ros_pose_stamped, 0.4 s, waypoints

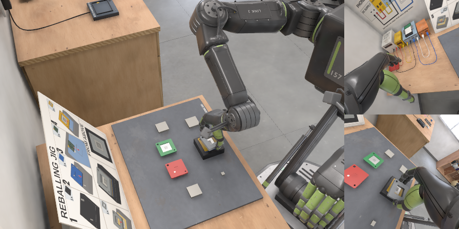R 425 -204 79, 1 0 -100, -18 -98 0, 52, tips 15 14 125, 24 80 125, 7 80 125, -10 43 56, -22 42 51. L 483 162 286, 0 0 -100, -100 0 0, 96, tips 15 12 123, 21 -106 124, 4 -106 125, -13 -107 122, -28 -104 102. Camera 939 278 960, -41 -54 -74, -78 63 -3
right_pose: {position: {x: 0.4248, y: -0.2043, z: 0.0788}, orientation: {x: 0.996, y: -0.093, z: 0.004, w: 0.002}}
right_gripper: {position: 0.0515}
right_thumb: {thumb_x: 0.0152, thumb_y: 0.0137, thumb_z: 0.1245}
right_index: {index_x: 0.0235, index_y: 0.0801, index_z: 0.1254}
right_middle: {middle_x: 0.0066, middle_y: 0.0803, middle_z: 0.1252}
right_ring: {ring_x: -0.0100, ring_y: 0.0431, ring_z: 0.0557}
right_little: {little_x: -0.0218, little_y: 0.0418, little_z: 0.0507}
left_pose: {position: {x: 0.4833, y: 0.1623, z: 0.2861}, orientation: {x: 0.707, y: -0.707, z: -0.001, w: 0.001}}
left_gripper: {position: 0.0960}
left_thumb: {thumb_x: 0.0150, thumb_y: 0.0119, thumb_z: 0.1231}
left_index: {index_x: 0.0211, index_y: -0.1056, index_z: 0.1242}
left_middle: {middle_x: 0.0040, middle_y: -0.1062, middle_z: 0.1253}
left_ring: {ring_x: -0.0126, ring_y: -0.1069, ring_z: 0.1215}
left_little: {little_x: -0.0282, little_y: -0.1043, little_z: 0.1022}

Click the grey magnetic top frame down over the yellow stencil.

right_pose: {position: {x: 0.4187, y: -0.2202, z: 0.0645}, orientation: {x: 0.989, y: -0.150, z: -0.001, w: 0.003}}
right_gripper: {position: 0.0367}
right_thumb: {thumb_x: 0.0159, thumb_y: 0.0250, thumb_z: 0.1234}
right_index: {index_x: 0.0236, index_y: 0.0738, index_z: 0.1253}
right_middle: {middle_x: 0.0066, middle_y: 0.0753, middle_z: 0.1242}
right_ring: {ring_x: -0.0101, ring_y: 0.0434, ring_z: 0.0555}
right_little: {little_x: -0.0213, little_y: 0.0414, little_z: 0.0515}
left_pose: {position: {x: 0.4830, y: 0.1621, z: 0.2860}, orientation: {x: 0.707, y: -0.708, z: -0.001, w: 0.001}}
